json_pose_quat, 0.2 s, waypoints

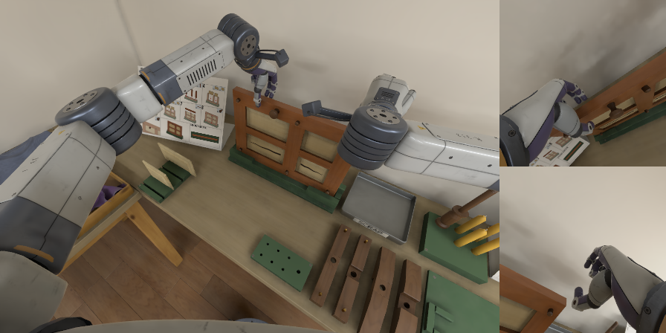R 554 -240 412, 58 -33 -75, 65 -37 66, 28, tips 16 15 109, 17 73 107, 6 44 75, -10 40 66, -21 39 60. L 714 2 326, -1 1 -100, -87 50 1, 48, tips 15 -15 124, 23 -77 126, 6 -79 125, -10 -40 66, -21 -39 59. Base. Head 4 50. Camera 127 5 696, 64 5 -77, 7 -100 0
{"right": {"position": [0.554, -0.240, 0.412], "rotation": [0.308, 0.808, 0.471, 0.177], "gripper": 0.028, "thumb": [0.016, 0.015, 0.109], "index": [0.017, 0.073, 0.107], "middle": [0.006, 0.044, 0.075], "ring": [-0.010, 0.040, 0.066], "little": [-0.021, 0.039, 0.060]}, "left": {"position": [0.714, 0.002, 0.326], "rotation": [0.002, 0.502, -0.865, -0.004], "gripper": 0.048, "thumb": [0.015, -0.015, 0.124], "index": [0.023, -0.077, 0.126], "middle": [0.006, -0.079, 0.125], "ring": [-0.010, -0.040, 0.066], "little": [-0.021, -0.039, 0.059]}, "base": [0.000, 0.000, 0.000], "head": [0.071, 0.874]}

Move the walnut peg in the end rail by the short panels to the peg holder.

{"right": {"position": [0.547, -0.234, 0.391], "rotation": [0.372, 0.780, 0.453, 0.217], "gripper": 0.016, "thumb": [0.017, 0.026, 0.106], "index": [0.017, 0.068, 0.107], "ring": [-0.010, 0.040, 0.067]}, "left": {"position": [0.714, 0.003, 0.312], "rotation": [0.001, 0.502, -0.865, -0.003], "gripper": 0.044, "thumb": [0.015, -0.017, 0.124], "index": [0.023, -0.075, 0.126], "middle": [0.007, -0.075, 0.125]}}
